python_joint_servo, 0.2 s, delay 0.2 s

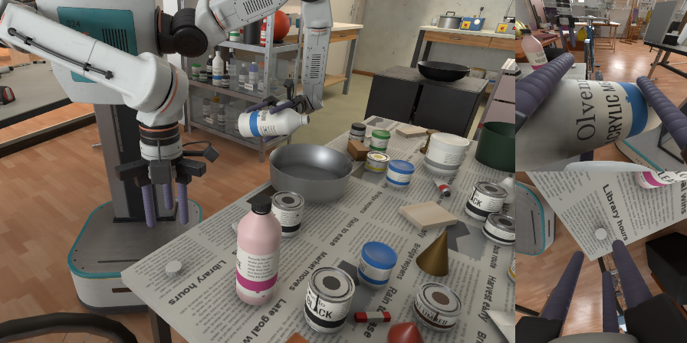R joints 102 -16 65 53 90 90 -117, 612 224 779, 1 0 -100, 44 90 0, 52. L joints 153 55 -80 117 90 -127 51, 197 457 819, 62 -78 -9, -74 -62 27, 107. Torso joints 589. Camera 1130 317 1157, -87 13 -48, 12 99 5
right.servo_j([1.784, -0.287, 1.142, 0.927, 1.572, 1.566, -2.041])
right.gripper.move(0.052)
left.servo_j([2.670, 0.962, -1.395, 2.048, 1.566, -2.209, 0.884])
left.gripper.move(0.107)
torso.move(0.589)

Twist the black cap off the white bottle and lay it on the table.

right.servo_j([1.832, -0.283, 1.162, 0.926, 1.584, 1.619, -2.072])
left.servo_j([2.670, 0.960, -1.396, 2.050, 1.567, -2.210, 0.886])
left.gripper.move(0.098)
